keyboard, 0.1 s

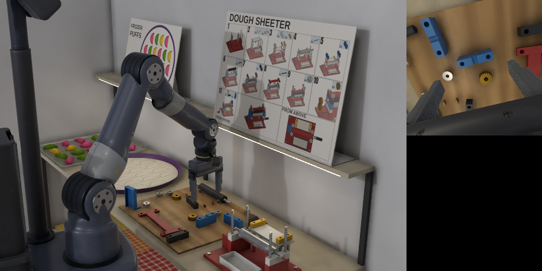R 10 741 1694, 2 100 0, -77 2 -64, 95. Base. Camera 1669, 0 31 95, 100 0 0

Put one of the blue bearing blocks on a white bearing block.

> f3 w1
